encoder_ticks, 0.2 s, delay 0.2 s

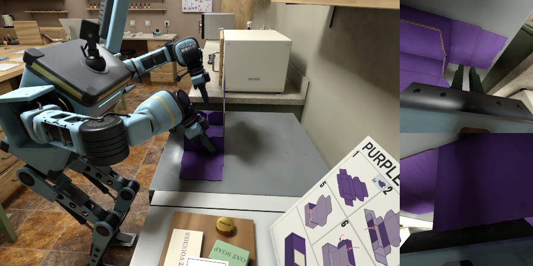R joints 132 30 -95 109 -119 78 -100, 594 -87 21, 58 4 -81, -6 100 0, 2. L joints 144 43 -91 112 89 -90 74, 532 188 99, 33 2 -94, -10 100 -1, 14. Torso joints 284. Base. Camera 683 -837 491, -15 87 -48, 98 17 0
3550,2385,965,3286,690,2941,910,2,3686,2540,1008,3325,3062,1023,2894,14,284,0,0,2048

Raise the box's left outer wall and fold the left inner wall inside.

3538,2387,949,3295,649,2933,931,0,3639,2638,991,3245,3144,980,2716,14,284,0,0,2048
